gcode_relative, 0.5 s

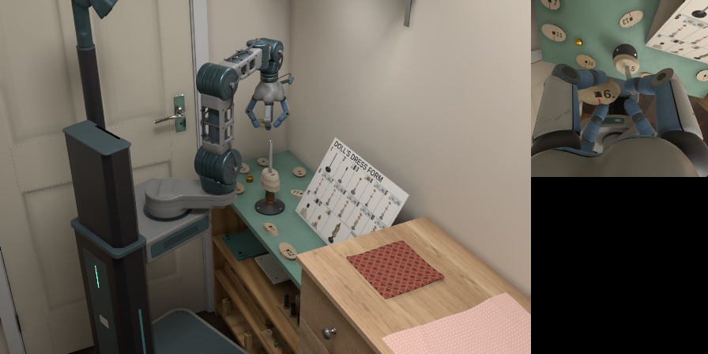R 469 -51 322, 0 0 -100, -77 -64 0, 45, tips 0 -39 157, 24 0 153, 0 24 152, -41 0 157. Base. Camera -1000 -1467 1300, 62 60 -50, 70 -71 0

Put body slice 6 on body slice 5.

G91 G1 X-24.9 Y-46.4 Z-18.8 A0.0 B-0.1 C-16.0 S29.8
